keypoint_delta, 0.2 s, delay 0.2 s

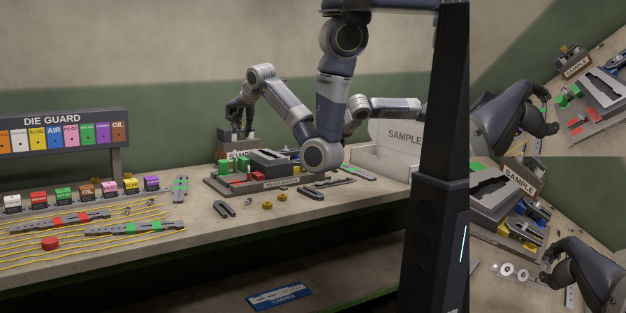R 356 430 1496, 0 100 0, -33 0 94, 21, tips 15 28 124, 24 64 125, 6 65 125, -10 41 57, -21 41 52. L 25 298 1394, -7 99 13, 45 14 -88, 52, tips 15 -13 124, 24 -80 125, 6 -80 125, -10 -40 66, -21 -39 60. Base. Camera 518, 0 27 96, 100 -1 0

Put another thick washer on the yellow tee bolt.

R424448520498501515503501485t501514497i499493498m500493497r499501499l500500500 L499501500502500497498499505t500499500i500499500m500500500r500500500l500501500 B500500500
